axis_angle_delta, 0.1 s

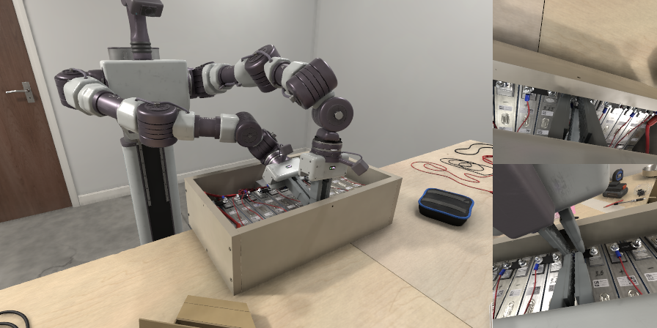R 670 234 108, 90 5 -44, 6 -100 0, 4. L 686 234 103, 6 -12 -99, 2 -99 12, 14. Camera 1074 -174 443, -81 46 -38, 50 87 -1

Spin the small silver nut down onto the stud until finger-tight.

right position: 0.1 -0.1 -0.1; rotation: -0.04 0.99 0.13 0.2; gripper: 0.0
left position: 0.4 0.5 0.0; rotation: -0.07 -0.49 -0.87 0.2; gripper: 1.4
